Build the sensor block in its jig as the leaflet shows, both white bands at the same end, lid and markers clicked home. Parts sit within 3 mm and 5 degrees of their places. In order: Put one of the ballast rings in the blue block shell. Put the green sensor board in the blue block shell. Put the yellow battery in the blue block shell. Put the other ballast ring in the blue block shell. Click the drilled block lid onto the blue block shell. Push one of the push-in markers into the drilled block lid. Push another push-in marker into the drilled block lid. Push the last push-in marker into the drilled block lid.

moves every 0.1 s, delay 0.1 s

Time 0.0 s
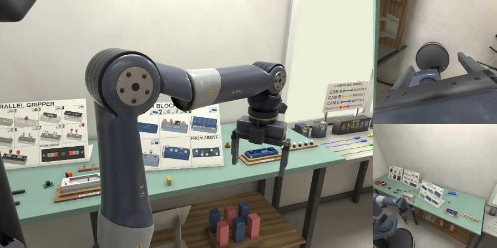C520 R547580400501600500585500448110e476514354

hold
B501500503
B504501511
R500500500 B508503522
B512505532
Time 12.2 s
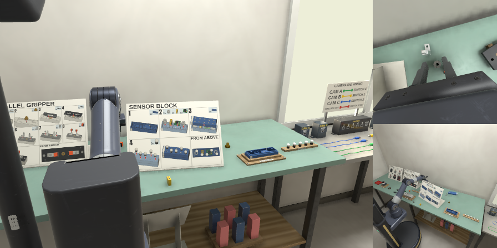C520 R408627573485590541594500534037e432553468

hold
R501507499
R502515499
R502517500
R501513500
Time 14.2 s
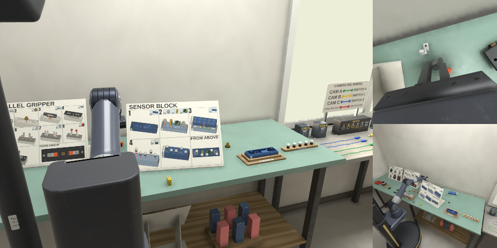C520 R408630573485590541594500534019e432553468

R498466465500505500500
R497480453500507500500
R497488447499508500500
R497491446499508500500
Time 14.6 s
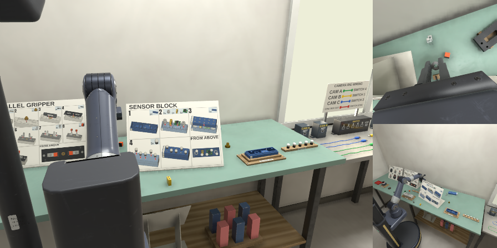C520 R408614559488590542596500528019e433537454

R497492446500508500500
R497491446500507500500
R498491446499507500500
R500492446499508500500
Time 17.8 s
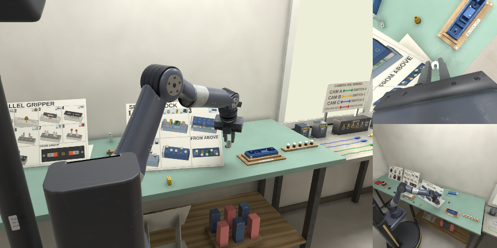C520 R549610514515590540594500465019e486532435

R547508524501507499500
R544509523500507499500
R532512516500505499500
R519513510501503500500
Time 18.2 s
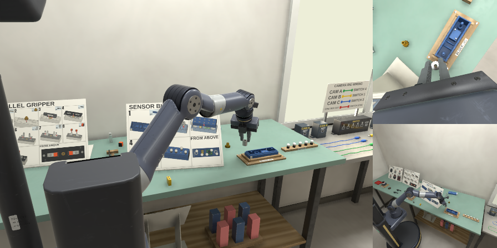C520 R572615526520590538589500455019e499550446

R508508504
hold
R498498500500500499500
hold
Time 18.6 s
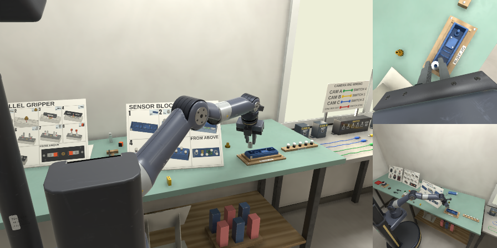C520 R577619529520590538588500452019e503557449

hold
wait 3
R498498500
hold
hold
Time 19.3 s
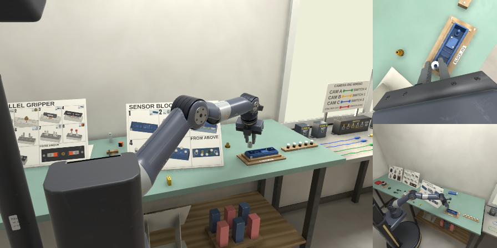C520 R577619529521590538588500452019e503557449

hold
R501500498
R503500497
R504500497
R504499497
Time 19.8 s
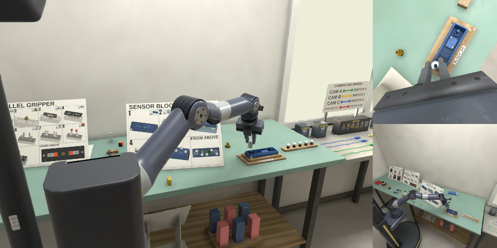C520 R577619529521590538588500452019e503557449

R503500497
R502503498
R500504499
R499504499
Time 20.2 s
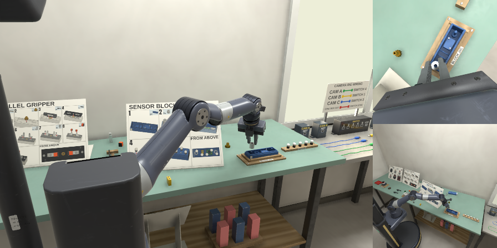C520 R579620528521590538588500452019e504558449

R499504499
R499505499
R499505499
R499504499
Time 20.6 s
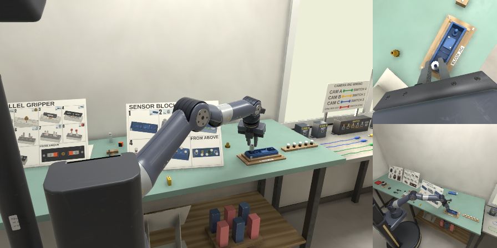C520 R579622528521590538588500452019e505559449

R499504499
R499505499
R499505500
R500504500
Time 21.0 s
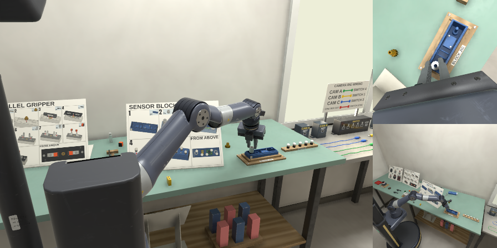C520 R579625528521590538588500452019e505559449

R500504500
R499504499
R499504499
R499504499
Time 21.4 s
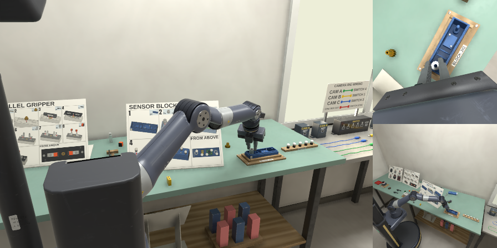C520 R579627528521590538588500452019e505560450

R499504499
R499502499
hold
hold
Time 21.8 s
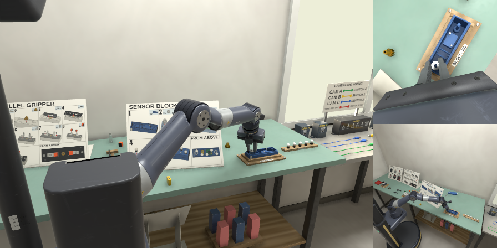C520 R579629528521590538588500452019e505560450

R499501499500500500510
R499501499500500500509
hold
hold
R499495500
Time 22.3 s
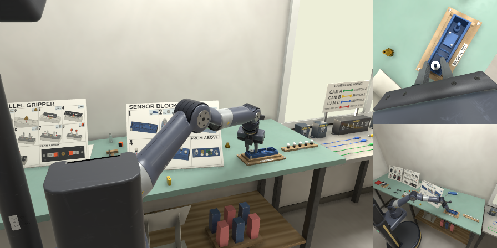C520 R579629528521590538588500452028e505560450

R498482499
R494470496500500500504
R482466488
R468471480
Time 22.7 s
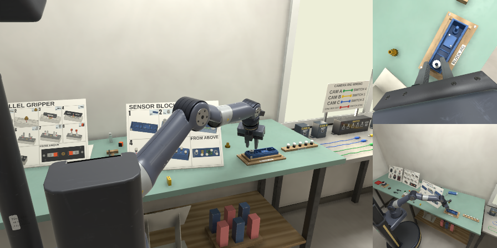C520 R578622527521590538588500452030e504557448

R459479475
R454488473
R451493476499499501500
R449495479499498501500
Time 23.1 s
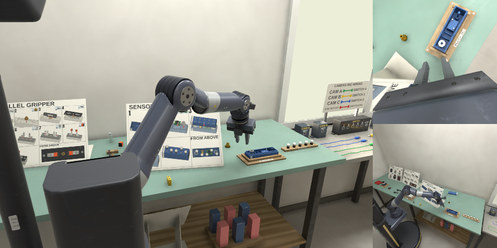C520 R562614517521590538588500452032e491537438

R447498484498497501500
R446500488498495501500
R446501491498494501500
R447502492498495501500
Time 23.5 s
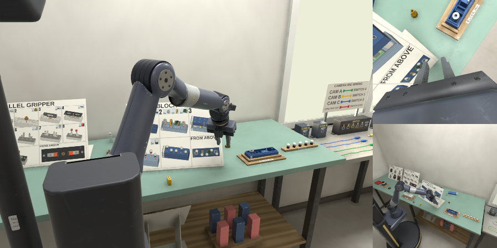C520 R539612509519591538590499457032e477525429

R445503493497495501500
R445502493497494501500
R446502493498494502500
R445502493498495502500
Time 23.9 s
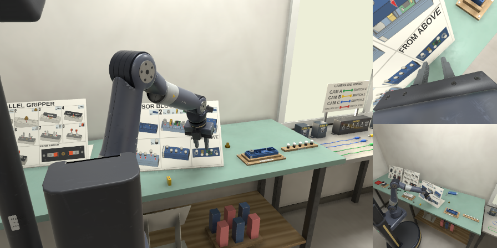C520 R516614505515592536593499464032e465519422

R445502493498495501500
R446502493498494501500
R446502493498494501500
R446503493498495501500
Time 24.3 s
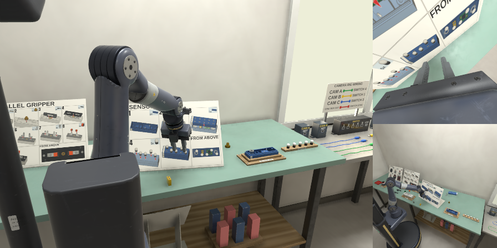C520 R492615501511593534596499472032e456516415

R446503493498495502500
R446502493497494502500
R447502493498494501500
R447502493498495501500
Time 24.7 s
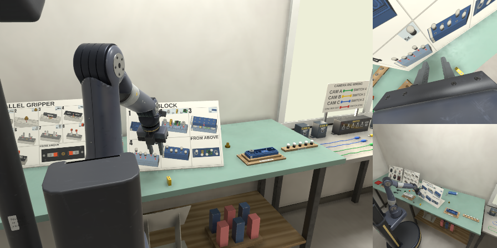C520 R468616496508594532598499480032e450514408

R446501494498495502500
R446502494497493502500
R446501493496490500500
R446501493495486499500
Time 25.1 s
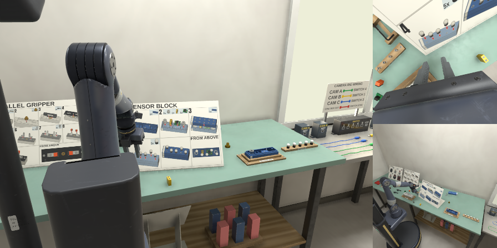C520 R445617492504595529599499488032e447514405

R445500493494485500500
R446500493493485500500
R447500493493484500500
R446500494494484500500
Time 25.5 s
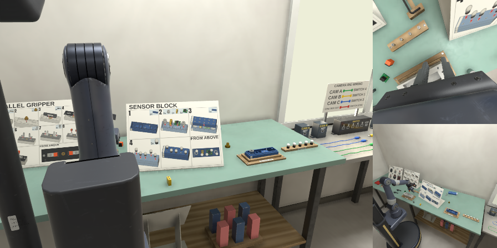C520 R421617488501598522600497509032e443514407

R446500494494485499500
R446500493494485499500
R446500493494484500500
R446500493494484500500
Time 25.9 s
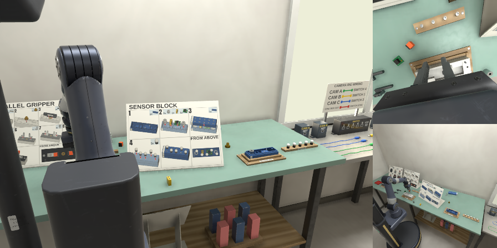C520 R397617483500599513595496532032e436516414

R446500493493485500500
R448503493494485499500
R456514494495487499500
R467525495496491500500
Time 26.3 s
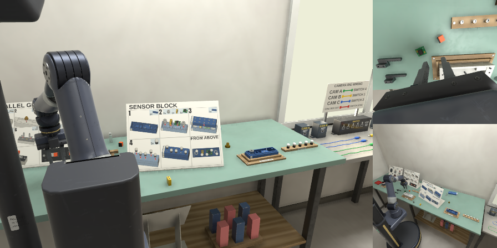C520 R374618479500600504584498554032e424520420

R483528498497495501500
R496525499
R501514500
hold
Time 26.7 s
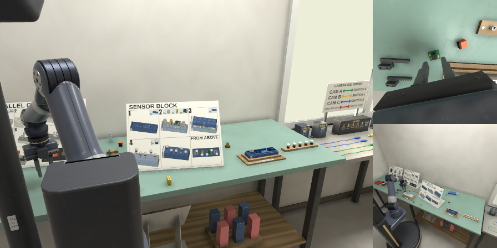C520 R365629477501600499579500561032e415525427

hold
hold
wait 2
R502500500
R503500500
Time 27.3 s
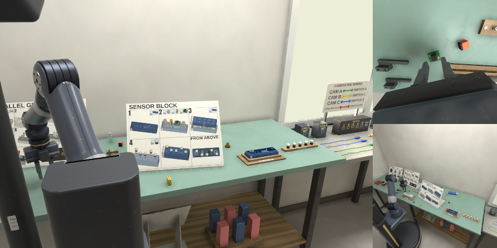C520 R365630477500600499579500561032e415526427

hold
R501499499
hold
R500501500
R499507499501503500500
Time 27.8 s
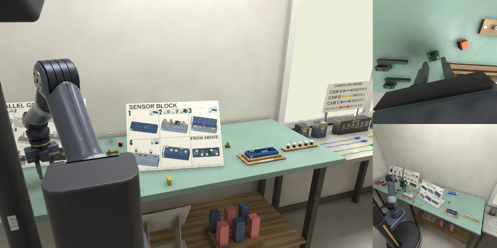C520 R366630477500600499579500561032e415525427

R498514499501505500500
R499515499500504500500
R500513499
R500507499
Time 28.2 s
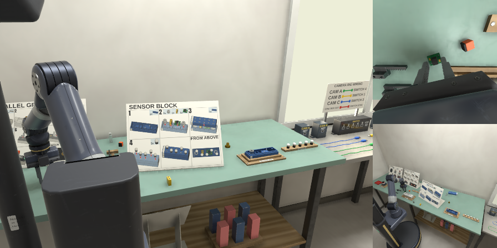C520 R365635477500600500582500557032e413527428

hold
R501500500
R501500500500500500468
hold
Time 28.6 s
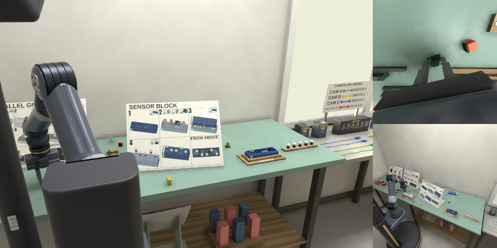C520 R364637477500600500582500557032e412528429

R501499499
hold
hold
R501499500
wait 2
R501486500
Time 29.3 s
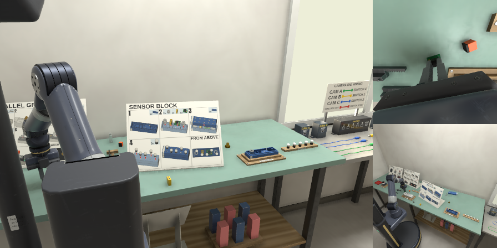C520 R365637477500600500582500557013e412528429

R502472499
R506461497
R511457496
R521460491500504500500
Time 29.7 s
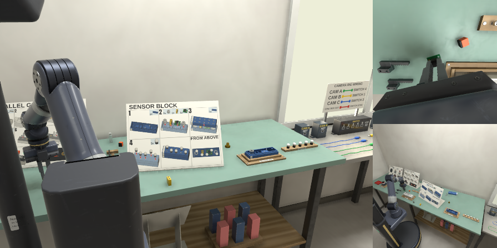C520 R365627476500600500582500557013e417524425

R531467486500508500500
R538473484500509500500
R540477483500509500500
R541480482499508499500
